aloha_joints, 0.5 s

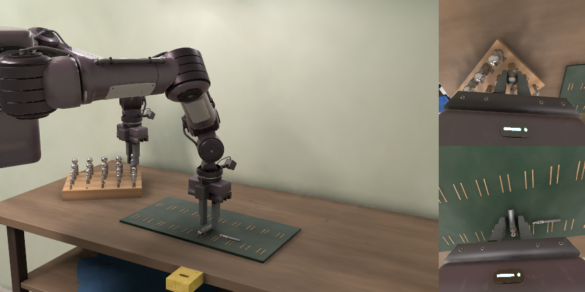R joints 93 11 -128 67 -57 16 -47, 566 -111 32, 0 0 -100, 29 -96 0, 27. L joints 97 40 -122 64 -66 17 -54, 585 344 91, 0 0 -100, 17 -99 0, 19. Torso joints 814. Base. Camera -215 -1150 586, 60 76 -25, 79 -61 2
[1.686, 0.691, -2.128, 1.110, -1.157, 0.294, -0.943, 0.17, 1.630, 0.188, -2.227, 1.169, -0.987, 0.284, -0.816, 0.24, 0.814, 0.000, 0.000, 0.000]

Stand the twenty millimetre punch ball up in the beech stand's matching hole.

[1.659, 0.681, -2.129, 1.092, -1.135, 0.289, -0.943, 0.00, 1.614, 0.180, -2.231, 1.152, -0.979, 0.282, -0.820, 0.24, 0.814, 0.000, 0.000, 0.000]
